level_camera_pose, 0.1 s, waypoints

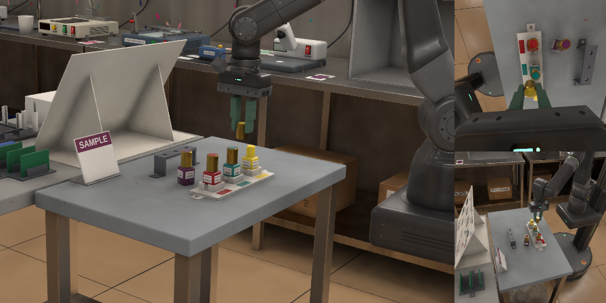R 49 396 1621, 0 100 0, -82 0 57, 24. Base. Camera 1330, 1 27 96, 100 -4 0
R512599655500600500418500557024 B500500500

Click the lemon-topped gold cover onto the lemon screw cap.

R518603669500600500418501558001
